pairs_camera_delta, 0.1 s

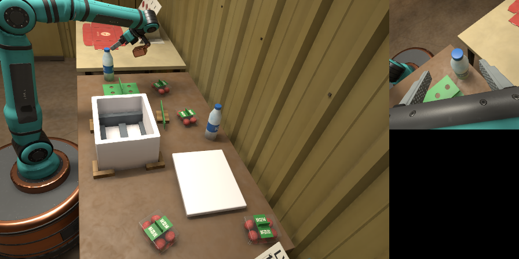R -402 -444 1300, -83 33 46, 17 -63 75, 90. Base. Camera 810, 15 -74 -65

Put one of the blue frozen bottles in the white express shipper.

position x=-20 y=-6 z=+11 rotation rx=-0.1 ry=-0.3 rz=+1.9
